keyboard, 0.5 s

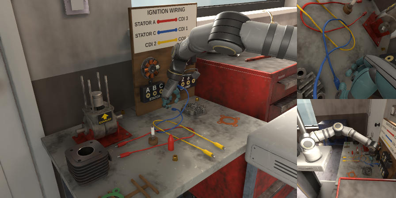R 82 405 880, 25 91 32, -82 38 -43, 9, tips 15 24 91, 14 55 92, 5 36 62. Base. Camera 440, -2 39 92, 100 5 0

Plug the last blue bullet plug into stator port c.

> d4 f22 w6 x1
